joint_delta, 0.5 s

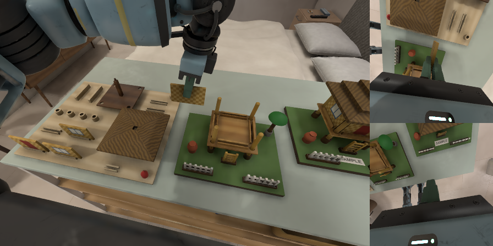R joints 14 130 27 111 128 -83 34, 421 -351 279, 0 -1 -100, -1 -100 1, 0. L joints 131 16 -92 85 -81 101 -22, 526 74 180, -1 16 -99, 100 0 -1, 5. Torso joints 384. Base. Head 11 51. Camera 197 15 461, 62 13 -78, 20 -98 0

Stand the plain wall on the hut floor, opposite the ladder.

R500500500500500500500501 L502268505208490513440495 B500500500
